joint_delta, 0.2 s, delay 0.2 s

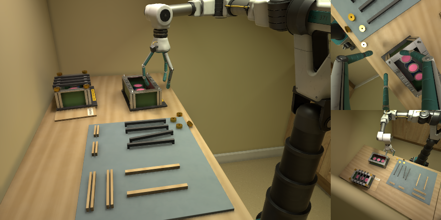R joints 74 89 -77 104 -92 87 -98, 400 -469 133, 1 0 -100, 39 -92 0, 94, tips 0 -53 200, 47 28 200, -45 26 200. Torso joints 421. Base. Camera 683 558 521, -26 -86 -44, -96 28 1

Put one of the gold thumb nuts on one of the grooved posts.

R482513495591490482461465t500519500i484490500m517490500 B500500500
